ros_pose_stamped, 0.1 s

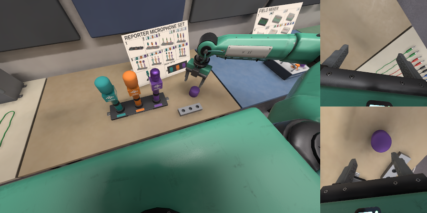R 470 -328 111, -1 0 -100, -80 -61 0, 78. L 448 459 297, -1 0 -100, -60 80 1, 110. Base. Camera 118 -20 567, 48 -15 -86, -30 -95 0
right_pose: {position: {x: 0.4697, y: -0.3283, z: 0.1112}, orientation: {x: 0.896, y: -0.444, z: -0.004, w: 0.000}}
right_gripper: {position: 0.0778}
left_pose: {position: {x: 0.4476, y: 0.4590, z: 0.2969}, orientation: {x: 0.319, y: -0.948, z: -0.003, w: 0.005}}
left_gripper: {position: 0.1100}
base: {forward: 0.0000, left: 0.0000, turn_left: 0.000}

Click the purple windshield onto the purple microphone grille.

right_pose: {position: {x: 0.4617, y: -0.3496, z: 0.0924}, orientation: {x: 0.893, y: -0.451, z: -0.004, w: 0.001}}
left_pose: {position: {x: 0.4475, y: 0.4587, z: 0.2970}, orientation: {x: 0.319, y: -0.948, z: -0.003, w: 0.005}}
base: {forward: 0.0001, left: -0.0001, turn_left: 0.000}
